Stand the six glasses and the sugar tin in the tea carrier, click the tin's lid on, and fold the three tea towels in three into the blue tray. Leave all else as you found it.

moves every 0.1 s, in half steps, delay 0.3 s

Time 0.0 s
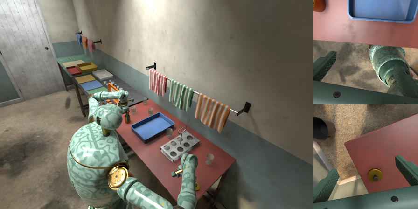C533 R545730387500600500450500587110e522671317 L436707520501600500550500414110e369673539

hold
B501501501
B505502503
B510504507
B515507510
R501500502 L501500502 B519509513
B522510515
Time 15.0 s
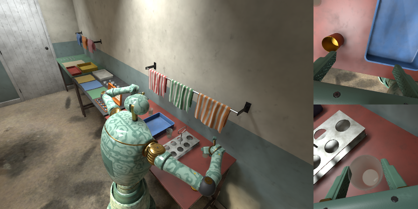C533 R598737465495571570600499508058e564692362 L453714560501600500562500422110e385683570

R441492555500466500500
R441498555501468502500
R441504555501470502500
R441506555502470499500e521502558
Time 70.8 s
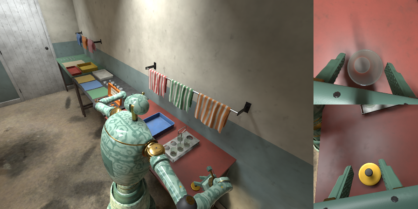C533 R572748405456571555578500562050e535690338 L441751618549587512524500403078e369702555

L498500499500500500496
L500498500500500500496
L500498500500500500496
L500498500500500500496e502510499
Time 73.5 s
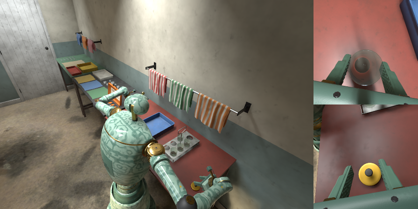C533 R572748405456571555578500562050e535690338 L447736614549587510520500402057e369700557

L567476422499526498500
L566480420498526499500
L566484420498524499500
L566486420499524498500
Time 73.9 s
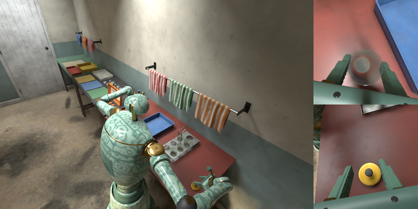C533 R572748405456571555578500562050e535690338 L460730599549587503504501400057e372698559

L566492418500526500500
L565496416500526500500
L563500417499526498500
L563502417499526498500
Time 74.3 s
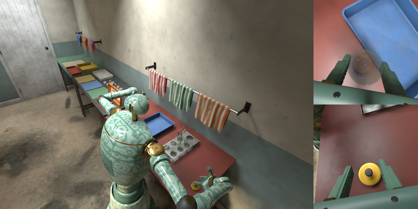C533 R572748405456571555578500562050e535690338 L474727582549587494486501401057e377692565

L563502417498524499500e564456533
Re500494500 L563502417498524499500e574452531
L561504417499524498500e581454526
L563504417500526500500e591460525
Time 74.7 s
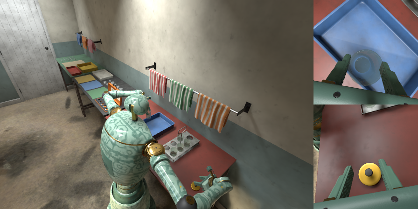C533 R572748405456571555578500562050e535690338 L487727564547587484468501405057e387685572

L564502419500526500500e597460519
L564502419499524498500e601464512
L563502417499524498500e604472507
L563502417499524498500e608478499
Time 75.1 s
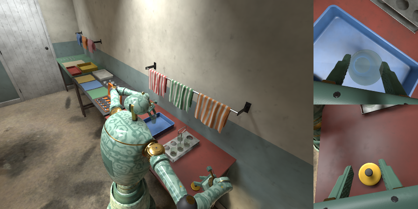C533 R572748405456571555578500562050e536690338 L501728546543587476451500413057e405675578

L564504419499524498500e608478491
L562504421499524498500
L563504423499522498500
L560506426499518498500
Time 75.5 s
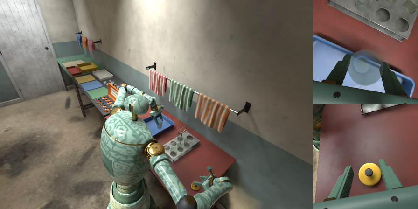C533 R572748405456571555578500562050e535690338 L514729528538587469436500423057e427668579

L555510432499514498500
L551514439
L548518444499502498500e570498467
L545518447
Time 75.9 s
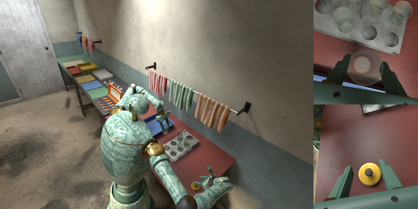C533 R572748405456571555578500562050e535690338 L526731512532587463425500433057e449666575

L544518450
L541516455
L535514463
L526510474
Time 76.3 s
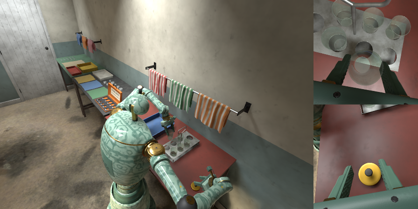C533 R572748405456571555578500562050e535690338 L536735500532587462424500435057e465666568

L516506485
L507502494
hold
hold
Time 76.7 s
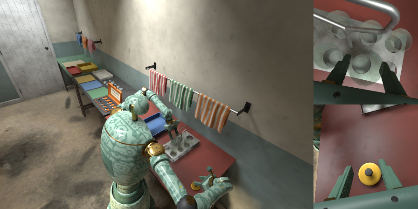C533 R572748405456571555578500562050e535690338 L542738493532587462424500435057e474668561

L500498500
hold
L500500500
L500504500
L500506500
L500508500
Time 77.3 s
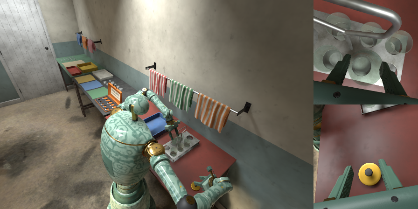C533 R572748405456571555578500562050e535690338 L543738492532587462424500435057e475669561

L500508500
L500508500
L498510501
L498510501
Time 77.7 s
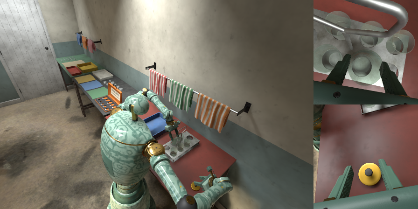C533 R572748405456571555578500562050e535690338 L543740492532587462424500435057e475670561

L498510499
L499508498
L500508500
L500508500
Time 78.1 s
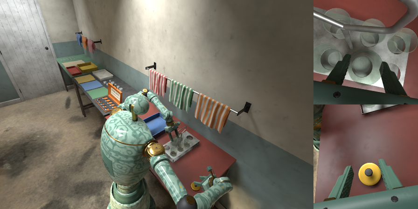C533 R572748405456571555578500562050e535690338 L543742492532587462424500435057e476671561

L498510501
L498510501
L498510501e503500497
L500510500
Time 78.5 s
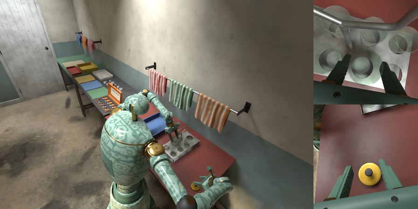C533 R572748405456571555578500562050e535690338 L543744492532587462424500435057e476672561

L499508498
L499508498
L500510500
L500510500
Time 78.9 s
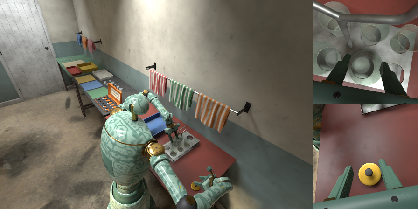C533 R572748405456571555578500562050e535690338 L543747492532587462424500435057e477673560

L500510500
L499508498
L499508498
L500498500
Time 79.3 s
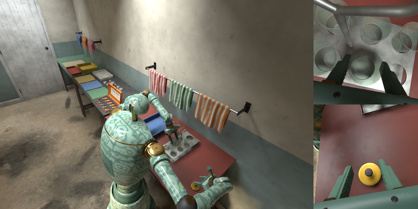C533 R572748405456571555578500562050e535690338 L543749492532587462424500435057e477674560

hold
hold
hold
hold
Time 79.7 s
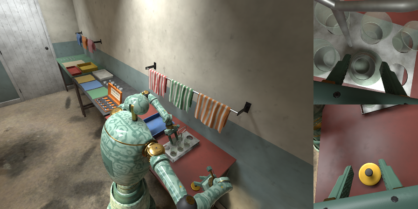C533 R572748405456571555578500562050e535690338 L543750492532587462424500435057e478675560

hold
L499500498500500500511
hold
hold
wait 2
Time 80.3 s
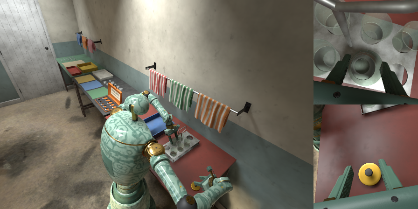C533 R572748405456571555578500562050e535690338 L543750492532587462424500435069e478675560

hold
L498498501
hold
L498498501
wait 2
L498492501
L497484503
L493472506
L491464511500500500504
